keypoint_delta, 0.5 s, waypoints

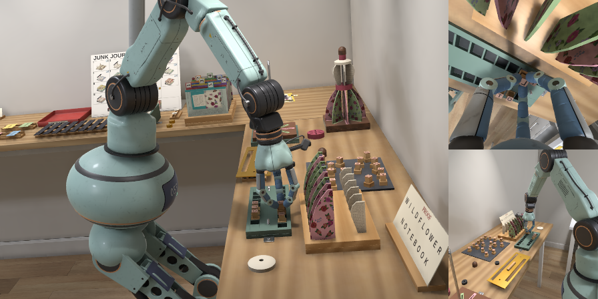R 71 546 1223, 7 100 -1, -9 -1 -100, 11, tips 0 -12 146, 13 6 147, -13 7 147. Base. Camera 604, -4 31 95, 99 11 0

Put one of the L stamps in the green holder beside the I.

R500514501499500487501500509t500503499i489497495m511497496 B500500500
